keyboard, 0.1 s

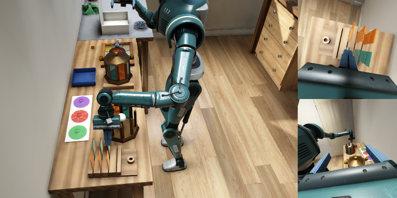R -147 645 1457, 3 7 -100, -100 -8 -3, 110. L -173 920 700, 1 91 -41, -100 -1 -6, 2. Base. Camera 1033, 0 69 73, 100 0 0

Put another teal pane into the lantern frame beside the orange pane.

L> r11 z2
